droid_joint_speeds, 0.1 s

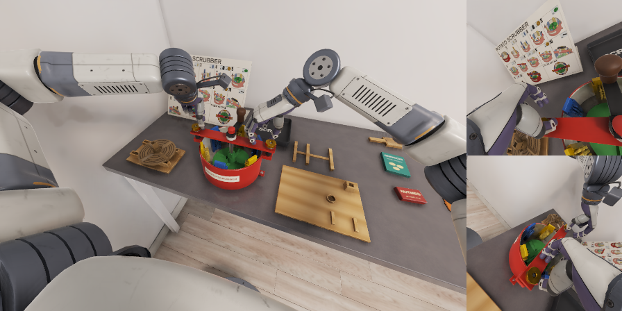R joints 90 17 -74 83 111 -77 -40, 502 64 159, 0 0 -100, -28 96 0, 36, tips 7 23 123, 24 75 125, 6 74 125, -10 40 66, -22 39 59. L joints 128 60 -118 121 71 -82 86, 519 291 159, 0 0 -100, -90 -44 0, 37, tips 23 -23 124, 24 -74 126, 7 -75 126, -10 -40 66, -22 -39 59. Torso joints 625. Base. Camera 126 27 477, 64 23 -73, 34 -94 0

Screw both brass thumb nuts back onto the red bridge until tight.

[-0.04, 0.15, 0.03, 0.19, 0.00, 0.00, 0.04, 0.53, 0.023, -0.009, 0.002, 0.000, 0.000, 0.000, 0.000, 0.000, 0.000, 0.000, 0.000, 0.000, 0.000, 0.000, 0.000, 0.05, 0.18, 0.02, 0.19, -0.01, -0.09, -0.02, 0.54, 0.000, 0.000, 0.000, 0.000, 0.000, 0.000, 0.000, 0.000, 0.000, 0.000, 0.000, 0.000, 0.000, 0.000, 0.000, 0.000, 0.000, 0.000, 0.00]
